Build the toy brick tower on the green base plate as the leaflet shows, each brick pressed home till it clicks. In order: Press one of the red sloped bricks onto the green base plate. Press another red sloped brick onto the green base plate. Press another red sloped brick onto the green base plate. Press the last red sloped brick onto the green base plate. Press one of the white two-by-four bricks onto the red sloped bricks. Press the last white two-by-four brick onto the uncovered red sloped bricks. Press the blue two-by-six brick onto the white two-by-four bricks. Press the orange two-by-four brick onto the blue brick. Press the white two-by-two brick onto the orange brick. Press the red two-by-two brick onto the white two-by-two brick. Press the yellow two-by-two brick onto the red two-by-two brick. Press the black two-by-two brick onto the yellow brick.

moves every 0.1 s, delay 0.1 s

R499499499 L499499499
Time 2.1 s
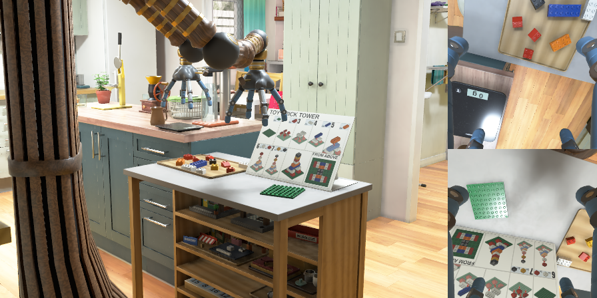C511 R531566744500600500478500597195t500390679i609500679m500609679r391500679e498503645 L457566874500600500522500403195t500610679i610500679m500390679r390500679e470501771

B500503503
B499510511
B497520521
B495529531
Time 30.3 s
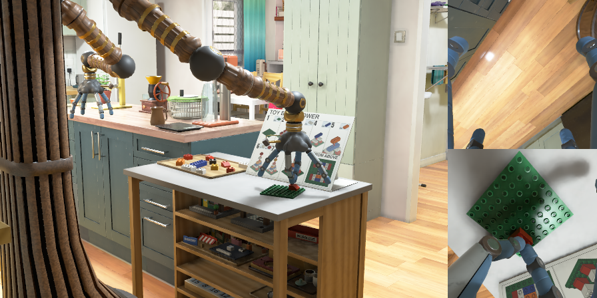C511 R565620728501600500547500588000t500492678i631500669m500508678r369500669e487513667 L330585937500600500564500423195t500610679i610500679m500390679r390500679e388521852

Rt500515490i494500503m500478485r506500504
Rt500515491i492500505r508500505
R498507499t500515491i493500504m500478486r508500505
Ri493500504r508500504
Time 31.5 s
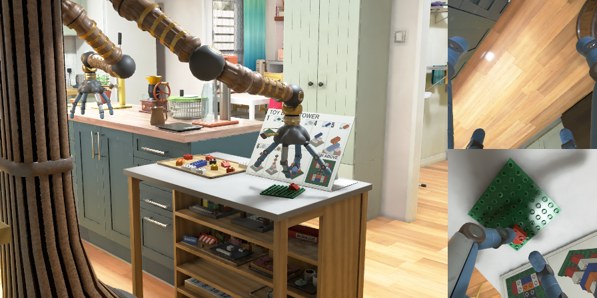C511 R560611733501600500555500584039t500471679i644500659m500530679r355500658e486512664 L330585937500600500564500423195t500610679i610500679m500390679r390500679e388521852

R460494551500524501500i501500499e494517520
R458498553500525501500e494519525
R459499552500525500500e492520528
R459499552500525500500e491521531
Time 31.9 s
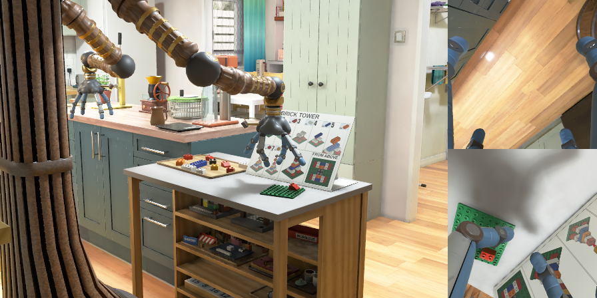C511 R544608755500600499581500559042t500469679i646500657m500531679r354500658e483521673 L330585937500600500564500423195t500610679i610500679m500390679r390500679e388521852

R458500551500526500500e491520533
R458500551501526500500e490519535
R459500551501525500500e489517537
R460502551500525500500e489516540
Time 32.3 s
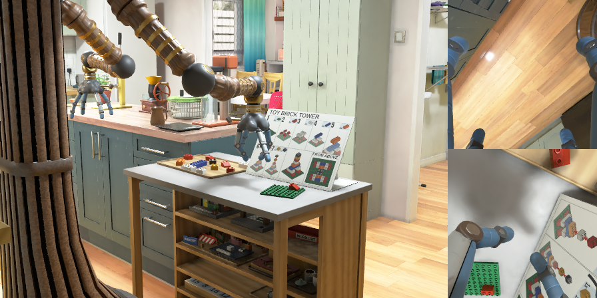C511 R524608781500600500598500518042t500469679i646500657m500531679r354500658e478529687 L330585937500600500564500423195t500610679i610500679m500390679r390500679e388521852

R461506548500524500500e488515540
R464512543501523500500e486513537
R474516531501520500500e487510529
R486517516501514499500e491507518
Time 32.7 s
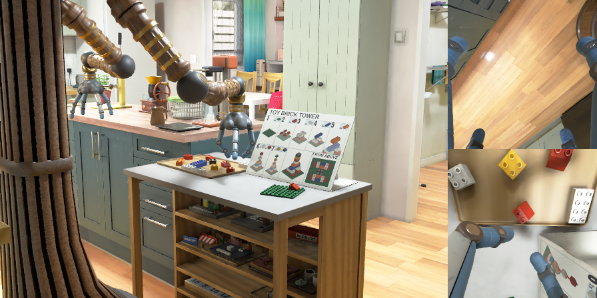C511 R510612798499600499599501487042t500469679i646500657m500531679r354500658e472535702 L330585938500600500564500423195t500610679i610500679m500390679r390500679e388521852

R496512504501507499500e495504509
R499505499501502500500
R500501498
hold
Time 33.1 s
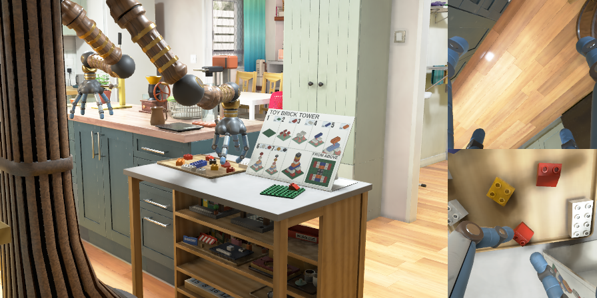C511 R508617801500600499597500477042t500469679i646500657m500531679r354500658e470537704 L330585938500600500564500423195t500610679i610500679m500390679r390500679e388521852

R500499499
hold
hold
R501499498
hold
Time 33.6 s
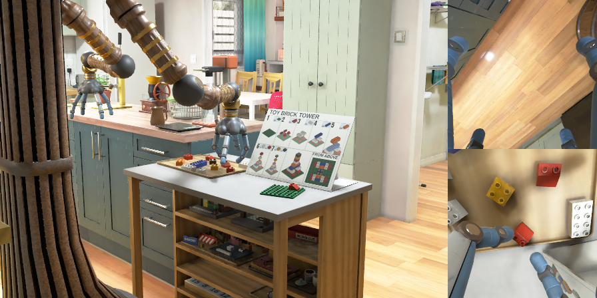C511 R508617801500600500597500477042t500469679i646500657m500531679r354500658e470537704 L330586938500600500564500423195t500610679i610500679m500390679r390500679e388521852

hold
hold
R499504499
R498510499500501500500
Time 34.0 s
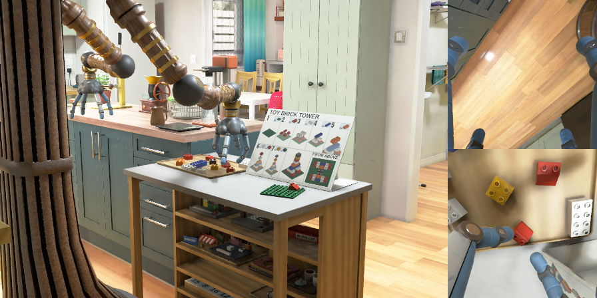C511 R508618801500600500597500477042t500469679i646500657m500531679r354500658e470537704 L330586938500600500564500423195t500610679i610500679m500390679r390500679e388521852

R498514499
R499516499
R499513499
R499509499
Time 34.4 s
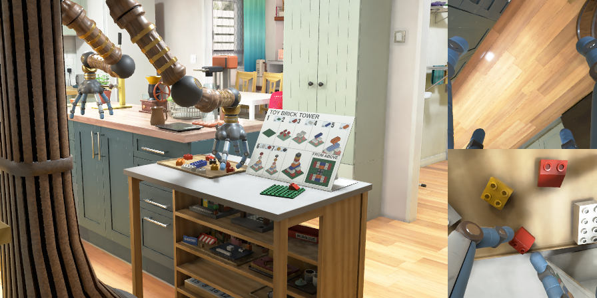C511 R508625801500600499597500476042t500469679i646500657m500531679r354500658e468538705 L330586938500600500564500423195t500610679i610500679m500390679r390500679e388521852

hold
hold
Rt500503500m500498500
Rt500509500m500492500
Rt500502499m500497499
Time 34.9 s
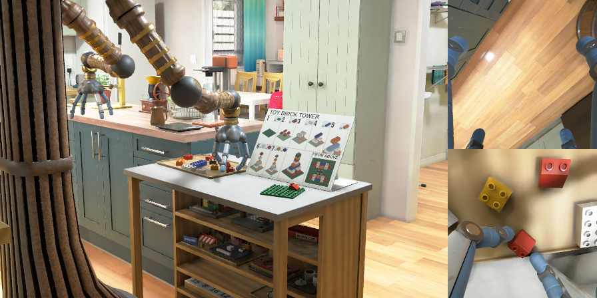C511 R508625801500600500597500476040t500471679i646500657m500530679r354500658e468538706 L330586938500600500564500423195t500610679i610500679m500390679r390500679e388521852

Rt500508496i496500504m500489495r502500502
Rt500514493i494500505m500480490r506500505
Rt500498501i501500500m500503502r500500499
Rt500502499i499500500m500495498r500500499
